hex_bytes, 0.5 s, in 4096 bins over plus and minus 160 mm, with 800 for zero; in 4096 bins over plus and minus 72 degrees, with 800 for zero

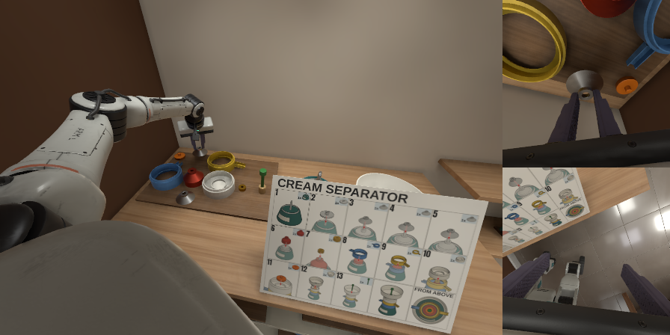R 361 246 22, 0 100 -1, 73 0 -69, 128. L -243 449 742, -17 88 44, -93 0 -36, 25. Base. Head 43 38. Camera 539, 0 61 79, 100 0 0

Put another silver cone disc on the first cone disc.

800800800800800800000A494AD3AA85F7FF8ADDF5800800800800800
